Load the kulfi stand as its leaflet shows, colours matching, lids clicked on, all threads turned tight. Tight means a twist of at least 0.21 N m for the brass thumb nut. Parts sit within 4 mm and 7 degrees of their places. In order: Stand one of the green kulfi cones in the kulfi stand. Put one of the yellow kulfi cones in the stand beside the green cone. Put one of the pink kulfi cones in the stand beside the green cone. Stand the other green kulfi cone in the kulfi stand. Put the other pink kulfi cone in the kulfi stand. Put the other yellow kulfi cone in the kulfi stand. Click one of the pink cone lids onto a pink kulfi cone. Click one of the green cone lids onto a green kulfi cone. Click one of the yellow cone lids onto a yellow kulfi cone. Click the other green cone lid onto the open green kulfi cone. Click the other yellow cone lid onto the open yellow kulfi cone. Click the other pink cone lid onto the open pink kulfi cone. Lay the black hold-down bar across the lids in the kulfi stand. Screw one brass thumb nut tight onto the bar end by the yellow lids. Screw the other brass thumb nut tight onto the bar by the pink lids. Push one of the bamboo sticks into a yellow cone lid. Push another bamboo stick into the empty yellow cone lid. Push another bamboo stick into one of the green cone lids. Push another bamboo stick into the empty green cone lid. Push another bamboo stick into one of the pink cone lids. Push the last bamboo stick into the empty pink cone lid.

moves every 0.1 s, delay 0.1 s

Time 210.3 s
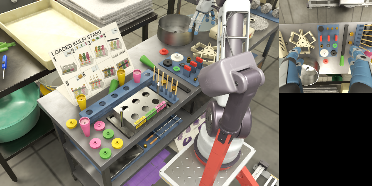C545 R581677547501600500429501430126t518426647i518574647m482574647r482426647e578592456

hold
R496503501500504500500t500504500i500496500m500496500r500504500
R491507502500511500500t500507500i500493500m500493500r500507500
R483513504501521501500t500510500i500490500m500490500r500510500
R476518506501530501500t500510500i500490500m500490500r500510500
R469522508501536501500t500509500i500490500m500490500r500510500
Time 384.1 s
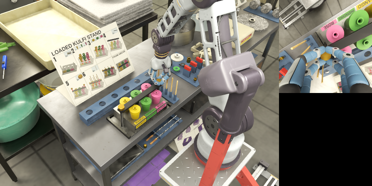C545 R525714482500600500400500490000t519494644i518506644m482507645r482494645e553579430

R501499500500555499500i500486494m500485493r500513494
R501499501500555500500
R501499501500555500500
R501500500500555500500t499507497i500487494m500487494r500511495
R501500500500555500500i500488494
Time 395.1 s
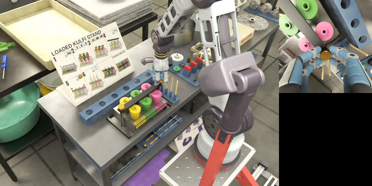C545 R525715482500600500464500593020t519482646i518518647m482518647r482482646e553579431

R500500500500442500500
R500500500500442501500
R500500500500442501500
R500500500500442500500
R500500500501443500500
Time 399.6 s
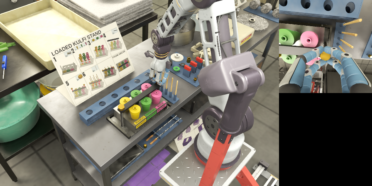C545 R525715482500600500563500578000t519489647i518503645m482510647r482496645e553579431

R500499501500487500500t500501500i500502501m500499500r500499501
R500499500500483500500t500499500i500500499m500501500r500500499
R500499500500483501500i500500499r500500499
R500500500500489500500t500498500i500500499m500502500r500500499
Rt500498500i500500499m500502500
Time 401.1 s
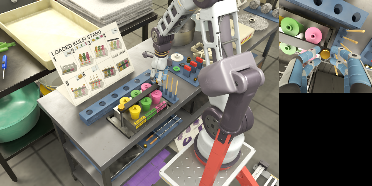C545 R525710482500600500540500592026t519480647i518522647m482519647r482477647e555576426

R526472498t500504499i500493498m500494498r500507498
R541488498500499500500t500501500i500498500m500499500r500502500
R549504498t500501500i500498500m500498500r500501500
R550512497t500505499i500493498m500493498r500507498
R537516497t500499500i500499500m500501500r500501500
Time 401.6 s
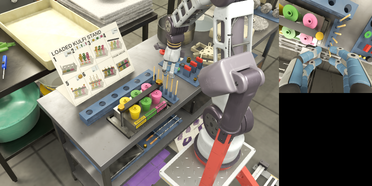C545 R540702482499600500539500592020t519483646i518519646m482517646r482481646e564572419

R521517498500499499500
R508513500t500497501
R503506500i500502501m500503501r500499501
hold
hold
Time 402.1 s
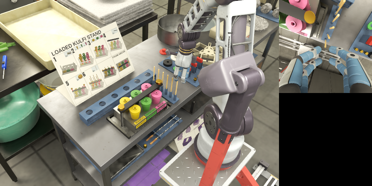C545 R551708481500600500539500592019t519482647i518518646m482517646r482482646e567573423

R500507500
R501514500
R501518500
R501515500t500502500i500498500m500498500r500502500
R500511500t500505500i500495500m500495500r500505500
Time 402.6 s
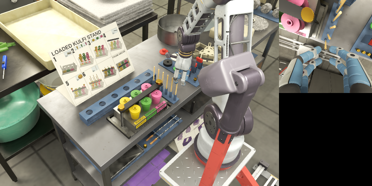C545 R552714481500600500539500592020t519482647i518518647m482518647r482482647e565575428

R500506500
Rt500505500i500495500m500495500r500505500
R500501500t500505500i500495500m500495500r500505500
Rt500505500i500495500m500495500r500505500
Rt500505500i500495500m500495500r500505500
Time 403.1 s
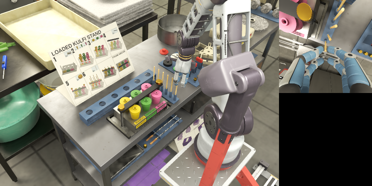C545 R552716481500600500539500592005t519490647i518511647m482511647r482489647e565576429

Rt500503500i500497500m500495500r500505500
Rt500501499i500498499m500499499r500501499
R500498500t500505497i500491496m500494497r500506497
R500490500t500510495i500485493m500488494r500512494
R500479500t500512494i500482491m500485492r500515492
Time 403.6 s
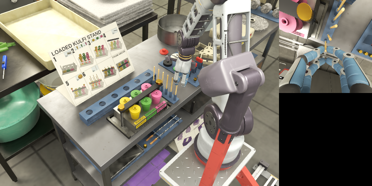C545 R552716481500600500539500592002t519492646i518509647m482506646r482493646e565575428

R500464500i500483492m500486493r500514493
R499452500
R496446498t500510496i500485493m500488494r500512494
R490448496t500511495i500484492m500486493r500513493
R476460490
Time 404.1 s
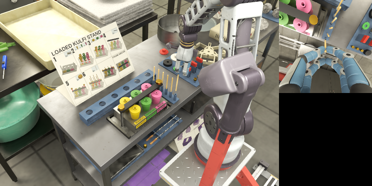C545 R550694480500600501539499592000t519492646i518509646m482505645r482494645e570569409

R462473484
R451484479
R448490477
R446493476499500501500
R446493476
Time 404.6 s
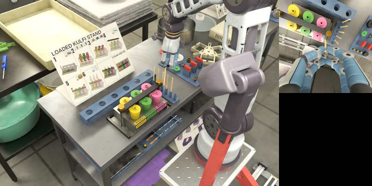C545 R529682471501600501539499592000t519493646i518509646m482505645r482494645e567568402

R445493476
R445493476
R446493476
R448494477
R455496481
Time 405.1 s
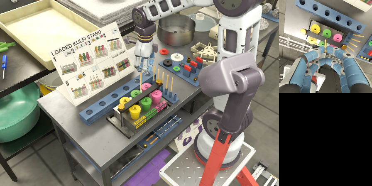C545 R501678458501600501539499592000t519493646i518509646m482505645r482494645e560569402

R465498486
R479505492
R491511496t500508497i500489495m500491496r500509496
R498510499t500505498i500493497m500495498r500505498
hold
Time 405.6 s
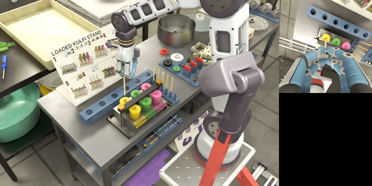C545 R489680452500600500539500592000t519492646i518509646m482505645r482494645e554570403

Rm500495498r500505498
hold
R500501500
R500507501
R501513502
R501516502
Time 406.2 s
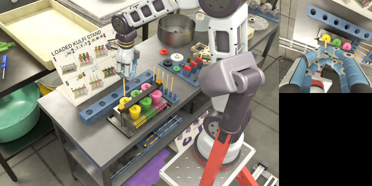C545 R489682452500600500539500592001t519492646i518509646m482506646r482494646e553571405

R501514500
R500512500
R500512500
R500520501
R500528501
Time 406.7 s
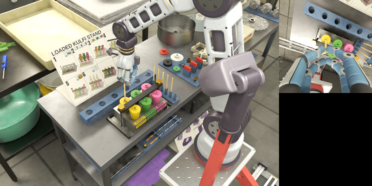C545 R489690453500600500539500592001t519492646i518509646m482506646r482494646e549572407

R500533501
R500534500t500504498i500494498m500496498r500504498
R500530500t500501499i500498499m500499499r500501499
R500524501t500499500i500501500m500501500r500499500
R501515500
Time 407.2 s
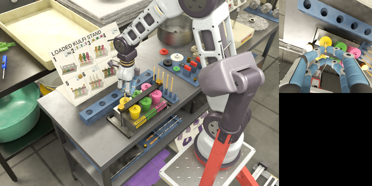C545 R489706453500600500539500592002t519491646i518510647m482507646r482493645e541576414

R500508500t500499500i500501500m500501500r500499500
R500503500t500499500m500501500r500499500
Rt500497500i500503500m500503500r500497500
Rt500494500i500506500m500507500r500493500
Rt500493500i500507500m500509501r500491501
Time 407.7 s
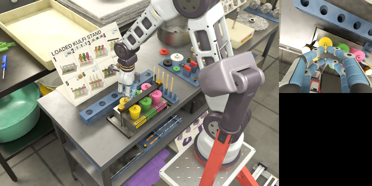C545 R489709453500600500539500592007t519489647i518512647m482509646r482491646e540577415

Ri500505500
Rm500505501
hold
R500497500r500499500
R500489500
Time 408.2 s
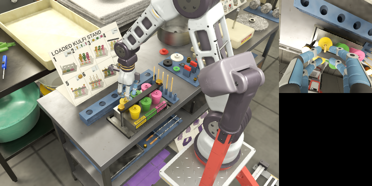C545 R489709453500600500539500592019t519483647i518518647m482517647r482483647e540577415

R501480501
R506473503
R514475508
R526485514
R536497520
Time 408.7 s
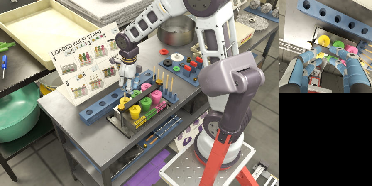C545 R493698455499600500539500592019t519483647i518518647m482518647r482482646e549573411

R543503524
R546506526
R547507527
R547507527
R547507526
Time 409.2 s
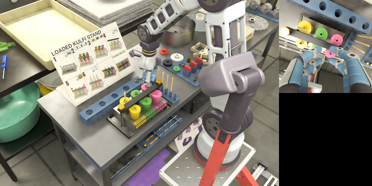C545 R516700468499600499539501592019t519483647i518518647m482518647r482482646e557572415

R547506526
R547506526
R545507525
R540508523
R531509518
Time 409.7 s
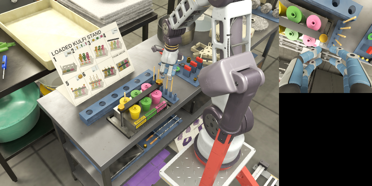C545 R539704482499600499539501592019t519483647i518518647m482518647r482482646e563574423

R518512511
R508512504
R503507501
R501502500
hold
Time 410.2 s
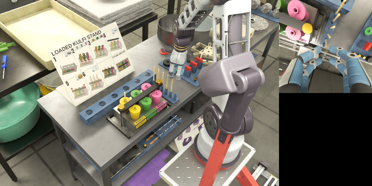C545 R546708486500600500539500592019t519483647i518518647m482518647r482482646e564575427

hold
R500507500
R500514501
R500518501
R500516500t500502500i500498500m500498500r500501500
R500511500t500505500i500495500m500495500r500505500
